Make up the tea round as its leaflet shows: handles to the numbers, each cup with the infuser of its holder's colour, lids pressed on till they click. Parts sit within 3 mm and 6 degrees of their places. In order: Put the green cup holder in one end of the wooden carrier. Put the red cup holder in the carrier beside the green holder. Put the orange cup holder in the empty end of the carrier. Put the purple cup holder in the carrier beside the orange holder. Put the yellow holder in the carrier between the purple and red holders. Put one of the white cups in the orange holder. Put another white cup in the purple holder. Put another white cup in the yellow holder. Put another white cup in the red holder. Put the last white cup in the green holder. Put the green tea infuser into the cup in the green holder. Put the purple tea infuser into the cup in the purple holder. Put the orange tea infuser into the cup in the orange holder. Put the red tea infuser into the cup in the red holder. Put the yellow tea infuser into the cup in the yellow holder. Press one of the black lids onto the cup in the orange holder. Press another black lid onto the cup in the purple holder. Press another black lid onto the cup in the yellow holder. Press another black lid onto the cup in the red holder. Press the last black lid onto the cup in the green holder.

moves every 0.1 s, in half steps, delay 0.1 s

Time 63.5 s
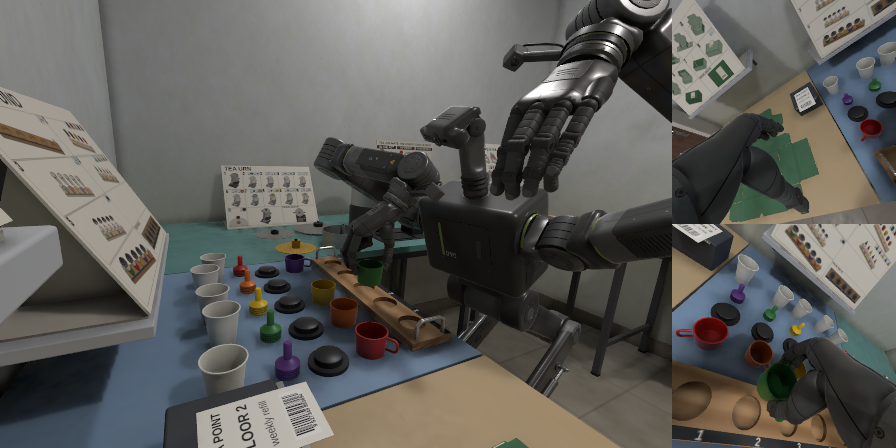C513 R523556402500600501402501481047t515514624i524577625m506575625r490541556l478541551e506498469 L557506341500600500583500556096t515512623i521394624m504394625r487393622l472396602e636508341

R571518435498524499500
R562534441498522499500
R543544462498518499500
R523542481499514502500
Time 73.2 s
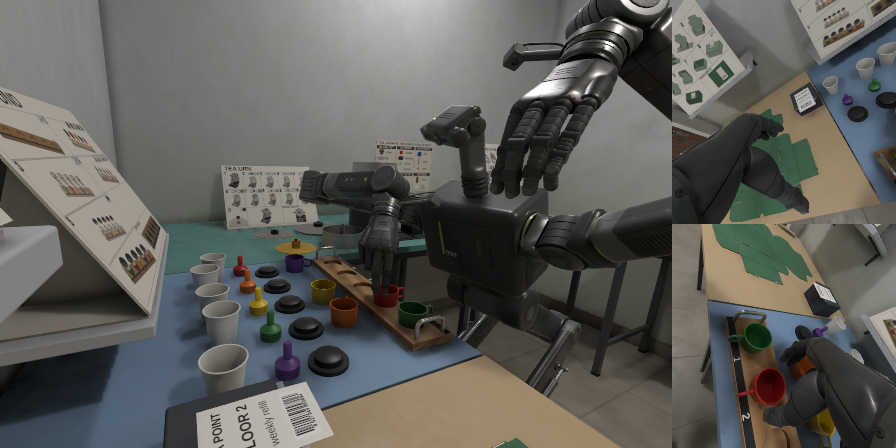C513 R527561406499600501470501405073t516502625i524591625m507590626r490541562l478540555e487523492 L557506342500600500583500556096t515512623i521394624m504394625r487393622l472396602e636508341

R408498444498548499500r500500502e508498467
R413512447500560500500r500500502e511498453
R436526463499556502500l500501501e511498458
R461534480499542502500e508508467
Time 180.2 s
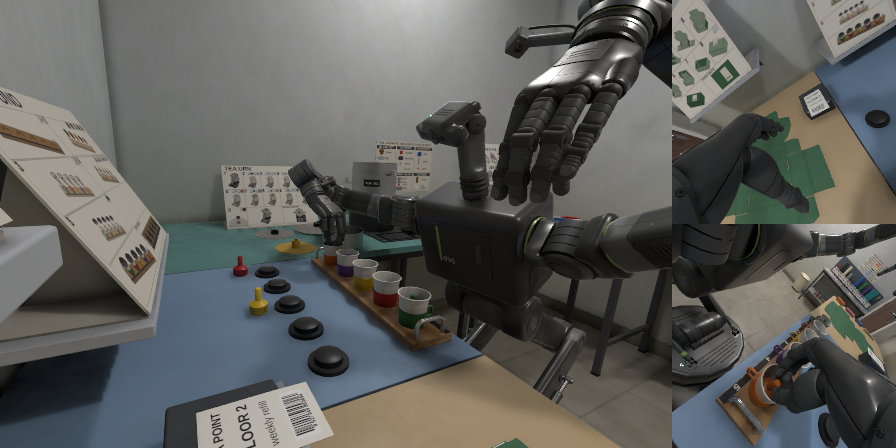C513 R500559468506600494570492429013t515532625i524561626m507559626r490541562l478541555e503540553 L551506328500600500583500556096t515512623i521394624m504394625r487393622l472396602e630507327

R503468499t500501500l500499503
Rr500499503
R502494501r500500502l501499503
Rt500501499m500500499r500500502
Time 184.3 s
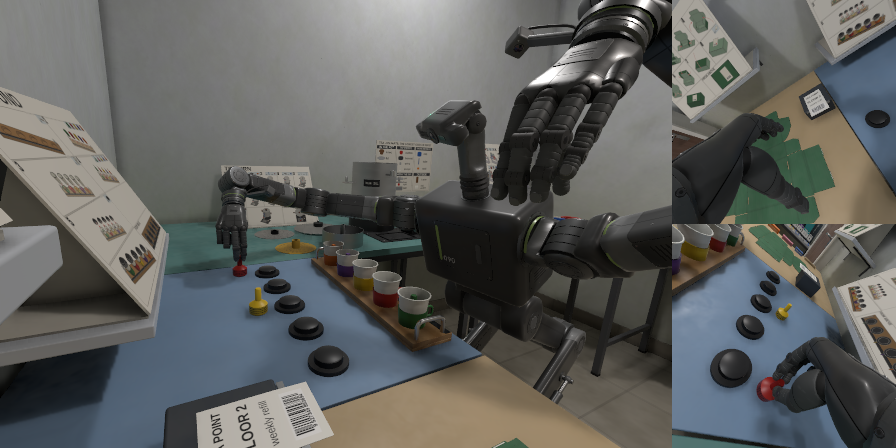C513 R438567451502600492525492404006t515533625i525553626m507556626r490541566l479539560e484541525 L551506328500600500583500556096t515512623i521394624m504394625r487393622l472396602e630507327

Rt501506498i499499499m499499499r500500499l500500499
Rr500500497l500500497
Rt501507498i499497499m500498499
Rt500505499m500497499r500500497
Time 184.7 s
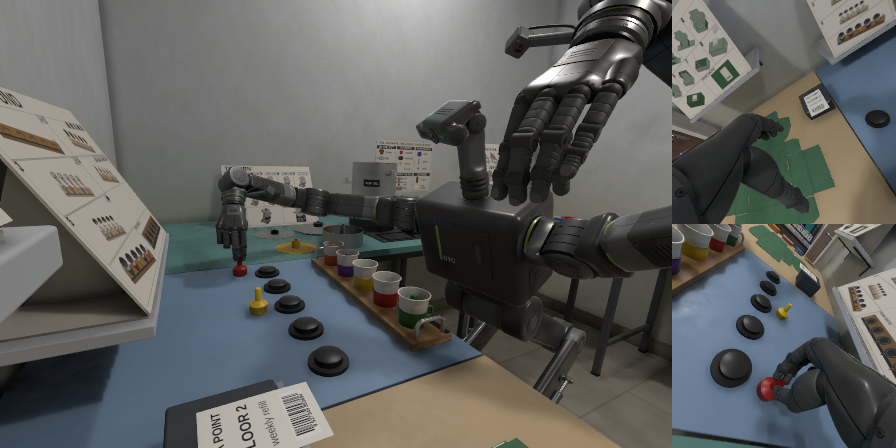C513 R438567451502600493525492404005t515535624i524554626m506556625r490541563l479539557e484541525 L551506328500600500583500556096t515512623i521394624m504394625r487393622l472396602e630507327

Rr500501498l500501498
R502496501r500501498
R502484501
R503470499
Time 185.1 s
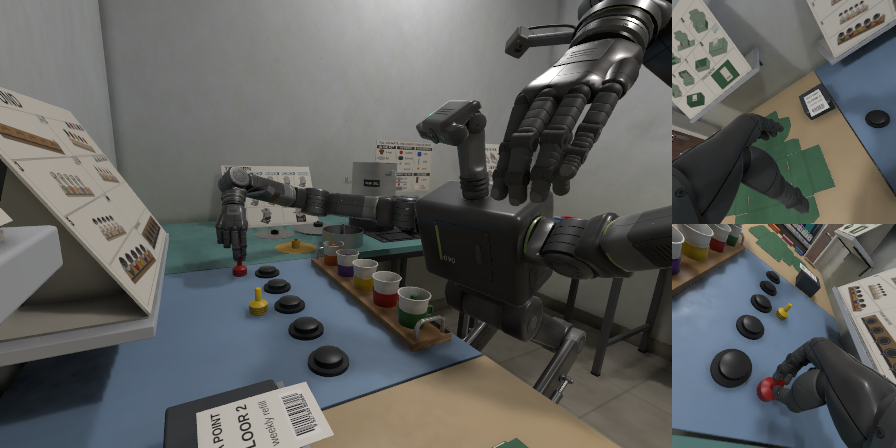C513 R438567451502600493525492404005t515534624i524553626m506556625r490541561l478540555e484540525 L551506328500600500583500556096t515512623i521394624m504394625r487393622l472396602e630507327

R508448498
R515432495
R531418486
R552416475e500470496
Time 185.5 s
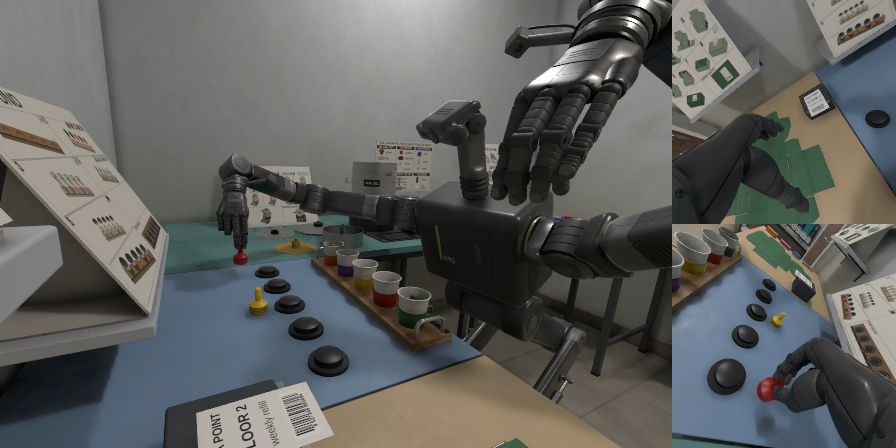C513 R440555450502600492525492404005t515534624i524553626m506556625r490541561l478540555e483537523 L551506328500600500583500556096t515512623i521394624m504394625r487393622l472396602e630507327

R576432466e502474504
R589454459e506486510
R598476455e506496510
R600488452e506498510
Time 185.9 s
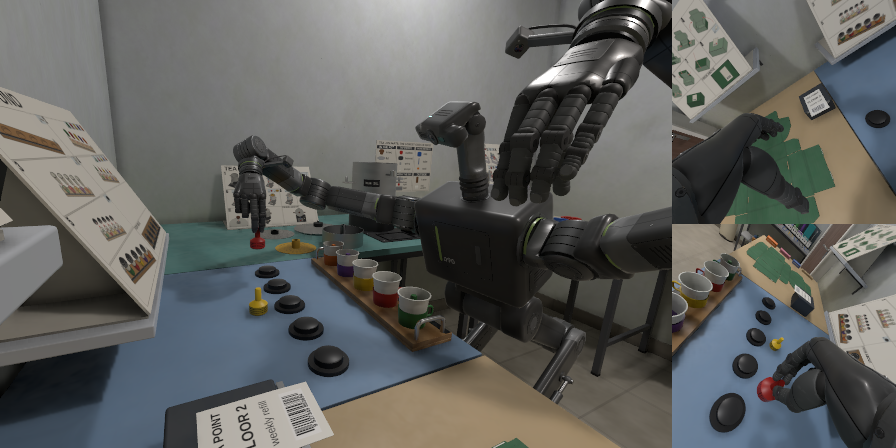C513 R457545442501600493525493404005t514534624i524553626m506556625r490541561l478540555e484533525 L551505328500600500583500556096t515512623i521394624m504394625r487393622l472396602e630507327

R603496451
R602498453
R602498453
R603498451
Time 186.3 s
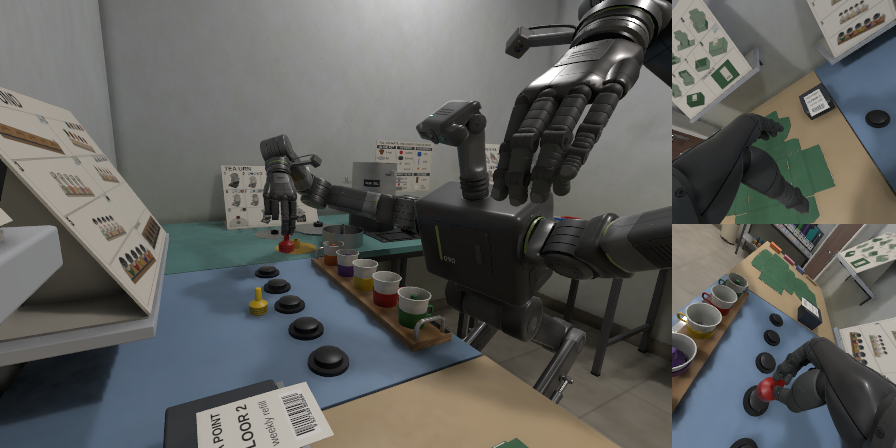C513 R477544432501600493525493404005t515534624i524553626m506556625r490541561l478540555e485532525 L551506328500600500583500556096t515512623i521394624m504394625r487393622l472396602e630507327

R603498451498500499500e493484477
R602498453
R602498453
R600498452
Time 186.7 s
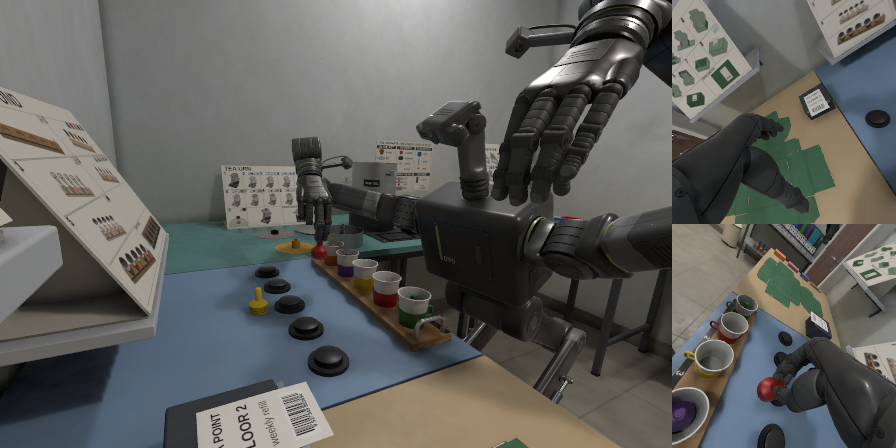C513 R498544423501600493525493404005t514534624i524553626m506556625r490541561l478540555e483529520 L551506328500600500583500556096t515512623i521394624m504394625r487393622l472396602e630507327

R600496452
R601496455e489470443
R598498455e493464436
R591498459e496464435
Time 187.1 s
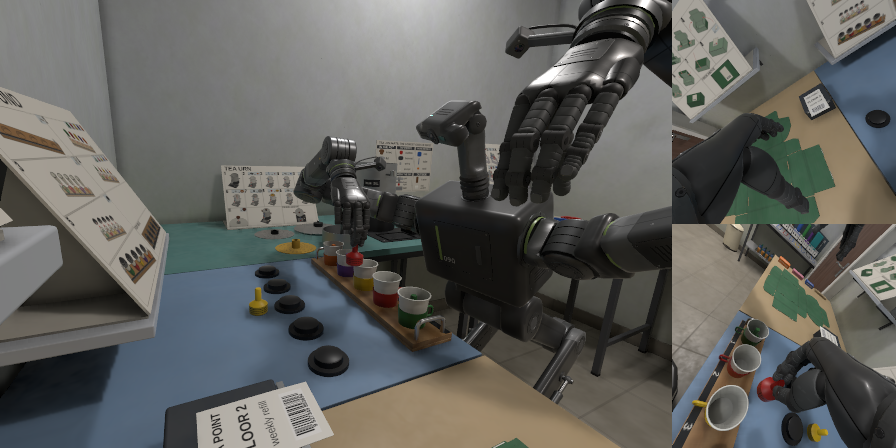C513 R518544413501600493525492404005t514534624i524553626m506556625r490541561l478540555e481523508 L551505328500600500583500556096t515512623i521394624m504394625r487393622l472396602e630507327

R576500466e497474442
R556498475e501476454
R530498488e501488475
Rt499505499
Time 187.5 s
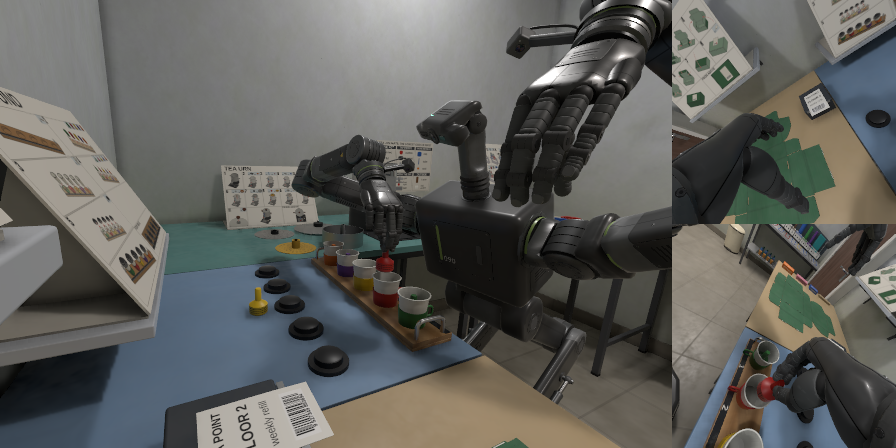C513 R530545407502600493525493404005t515534624i524553626m506556625r490541561l478540555e481518498 L551506327500600500583500556096t515512623i521394624m504394625r487393622l472396602e630508327

hold
R501498503
hold
R502504504
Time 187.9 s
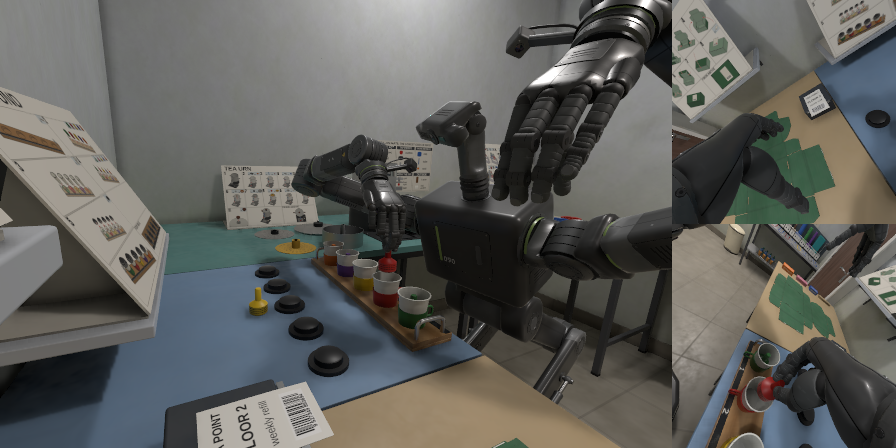C513 R530544407502600492525492404005t513534625i524553626m506556626r490541561l478540555e481518498 L551506328500600500583500556096t515512623i521394624m504394625r487393622l472396602e630507327

R501514505
R501532505
R500556504
R501566503
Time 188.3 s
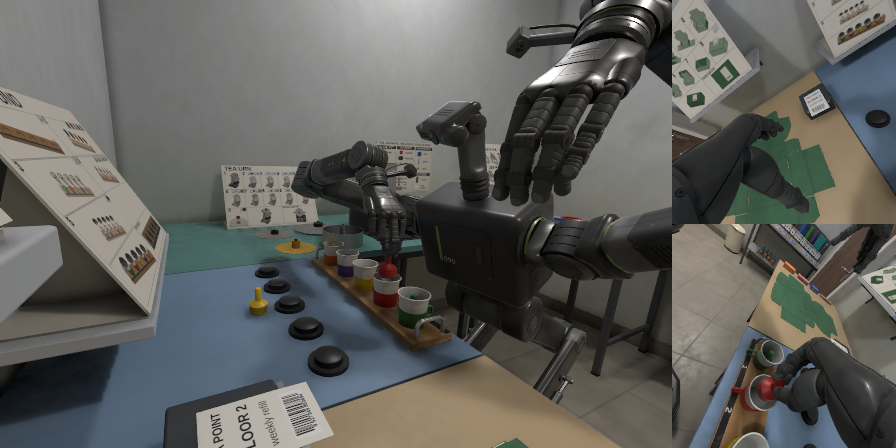C513 R530551408502600492525492404005t513534625i524553626m506556626r490541561l478540555e480521499 L551506327500600500583500556096t515512623i521394624m504394625r487393622l472396602e630507327

R501560503
R501544503
R501526503
R502512501
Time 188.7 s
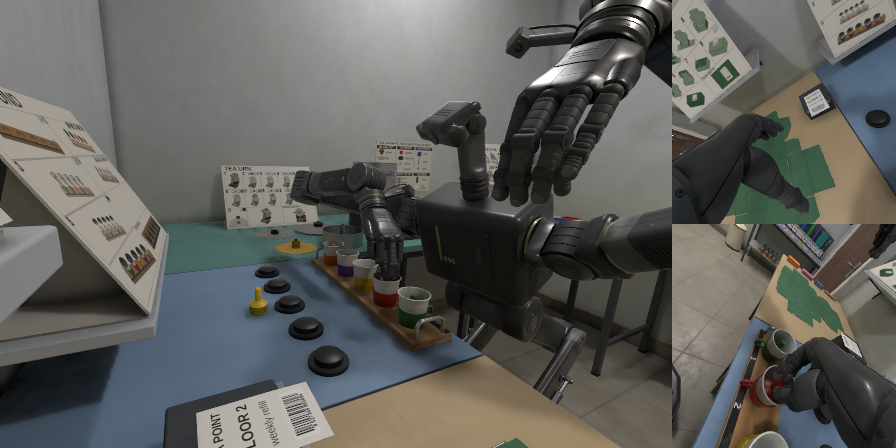C513 R530561408502600492525492404005t513534625i524553626m506556626r490541561l478540555e479526499 L551506327500600500583500556096t515512623i521394624m504394625r487393622l472396602e630507327

hold
hold
hold
Rt501506498i500498499
hold
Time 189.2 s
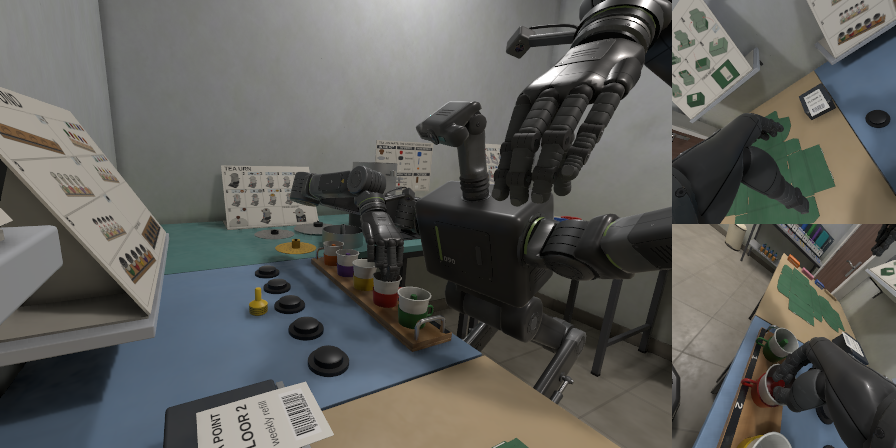C513 R530562408502600492525492404005t513534625i524553626m506556626r490541561l478540555e479527499 L551506327500600500583500556096t515512623i521394624m504394625r487393622l472396602e630507327

R498498503
hold
hold
R501498503
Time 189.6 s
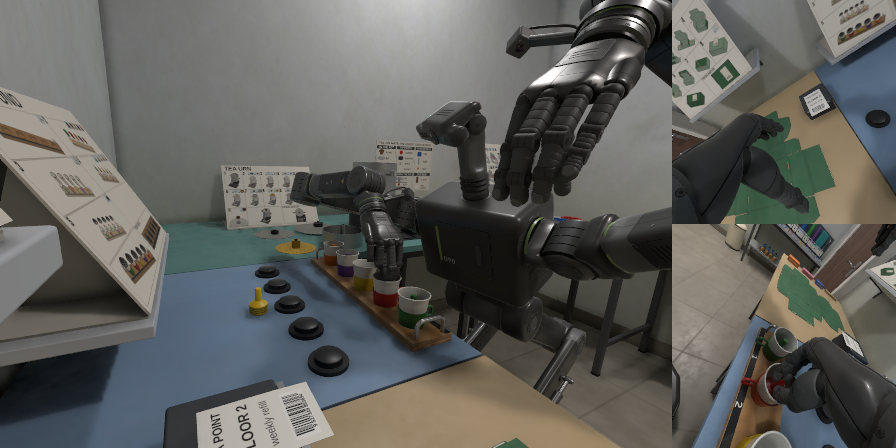C513 R530562408502600492525492404005t514535624i524553625m506556626r490541561l478540555e479527499 L551506327500600500583500556096t515512623i521394624m504394625r487393622l472396602e630507327

hold
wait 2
R502498501t500503500i500499500m500499500
R502496501t500499500i500499500m500499500
Ri500501500m500501500
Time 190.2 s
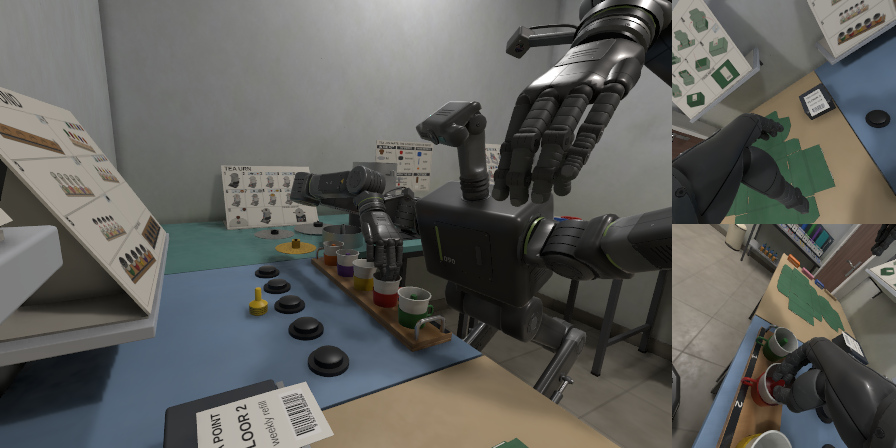C513 R530562408502600492525492404005t514534625i525553626m506556626r490541561l478540555e479527499 L551506327500600500583500556096t515512623i521394624m504394625r487393622l472396602e630507327

Rt500498500i500502500m500502500
Rt500498500i500503500m500503500
R502496501t500497500i500503500m500503500
R502490501t500499500i500503500m500503500
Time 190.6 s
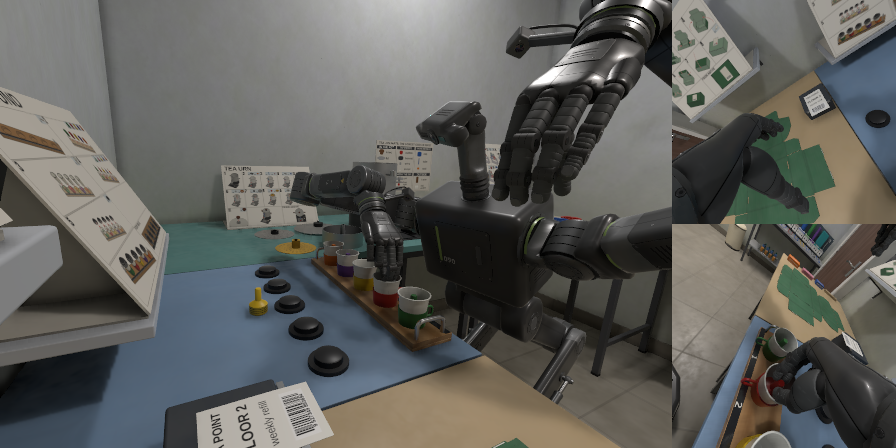C513 R530561408502600492525492404010t514532625i525555626m506559626r490541561l478540555e479527499 L551506327500600500583500556096t515512623i521394624m504394625r487393622l472396602e630507327

R501480503t500501500e503486502
R501470503t501502500i500504500r500500502l500500501
R501464503r500499503l501499503
R502476501i499503500
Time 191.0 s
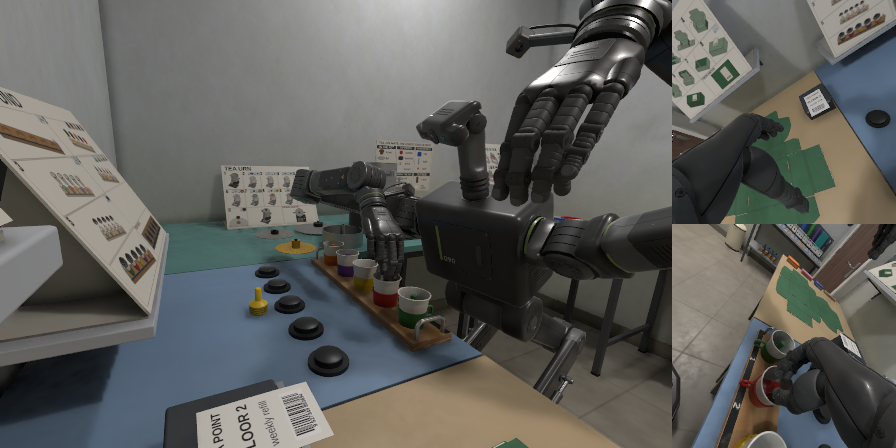C513 R530557408502600492525492404013t514532625i524559625m506561626r490541562l478540556e479523499 L551505328500600500583500556096t515512623i521394624m504394625r487393622l472396602e630507327

Rm500500499r500499503l501499503
R501498503r500500502
hold
R501496503r500500501
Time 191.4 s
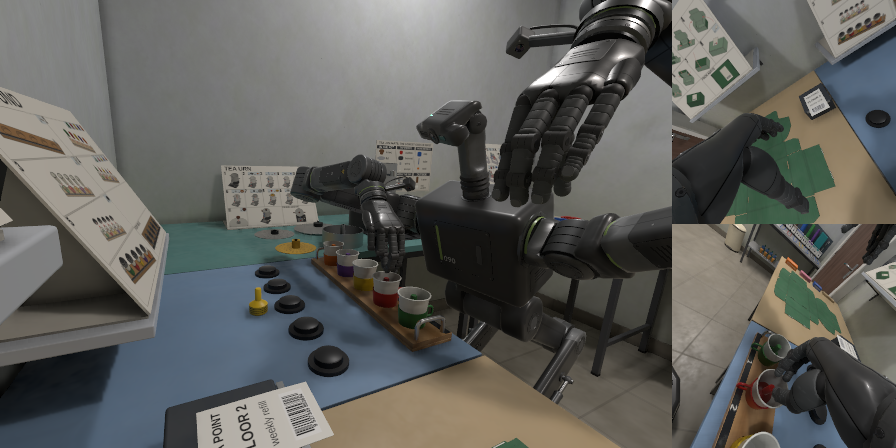C513 R530555408502600492525492404013t514533625i524561625m506561625r490540565l479539559e480523499 L551506327500600500583500556096t515512623i521394624m504394625r487393622l472396602e630507327

R497494501t501495500i500505500m500505500
R488488500t501493500i500508500m500507500
R469488498498504499500i500507500
R444490497498510499500t500496500
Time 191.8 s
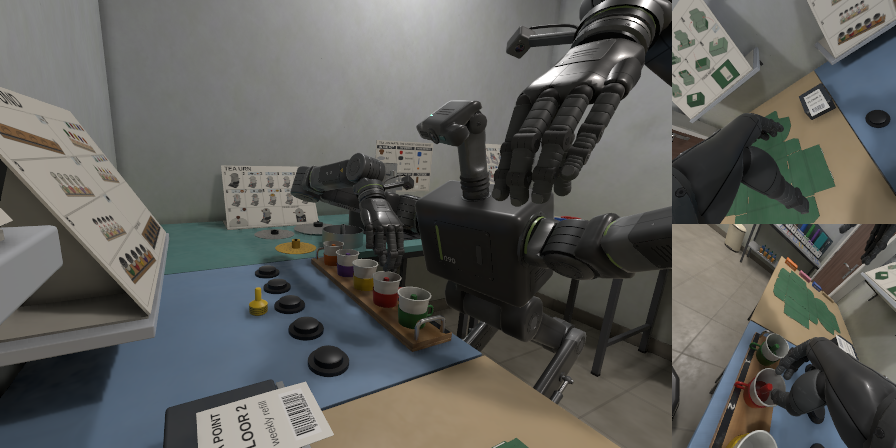C513 R527554407502600492524492403025t515527625i523567625m506567625r490540566l479539559e480523500 L551506327500600500583500556096t515512623i521394624m504394625r487393622l472396602e630507327

R421494496500516500500
R402496494500524500500e503506527
R391498492500530500500
R388496490500534500500
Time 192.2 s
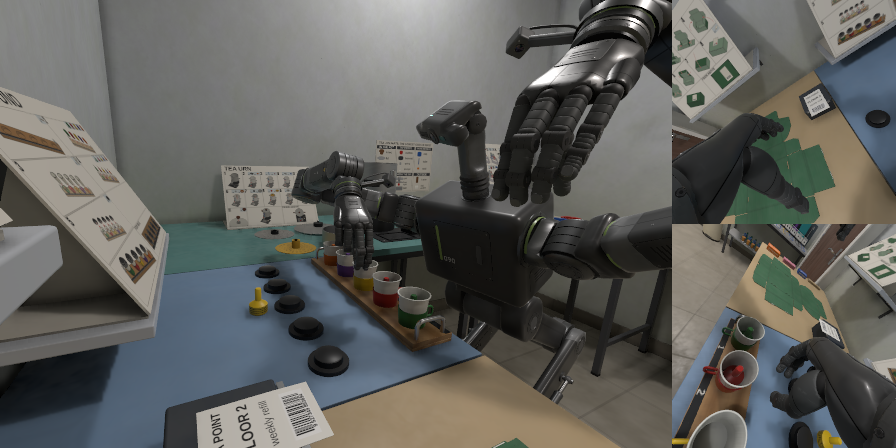C513 R508553405501600492509492401028t515525625i524568625m506568625r490540566l479539559e480525505 L551506327500600500583500556096t515512623i521394624m504394625r487393622l472396602e630507327

R389498491500534500500
R388498490499536502500
R387500492501536503500
R388500490501536503500e500496493
